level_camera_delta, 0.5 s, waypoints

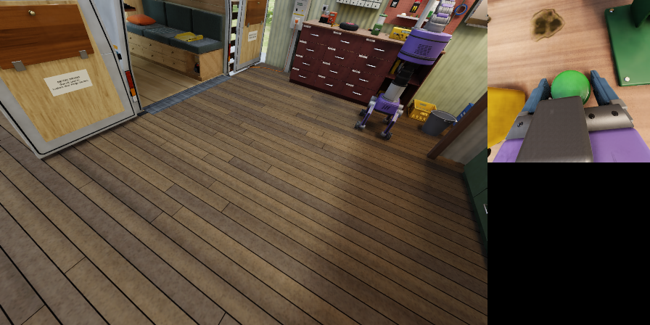R 2329 410 3032, 34 70 63, 88 1 -48, 82. Base. Camera 1336, 7 68 73, 99 -10 0

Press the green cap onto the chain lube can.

R500500500500500500490 B500500500
